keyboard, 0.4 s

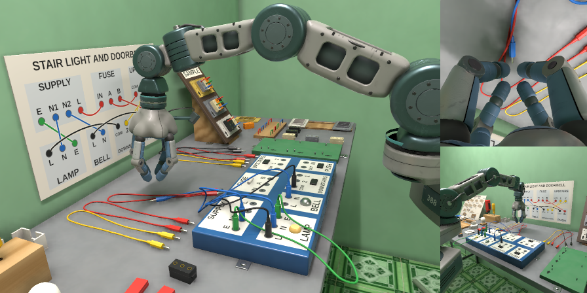R -177 313 727, -11 99 -4, -46 -9 -88, 21, tips 0 -20 158, 20 0 158, 0 20 157, -20 0 157. Base. Camera 396, -2 33 94, 100 5 0

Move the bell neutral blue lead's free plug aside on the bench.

> f12
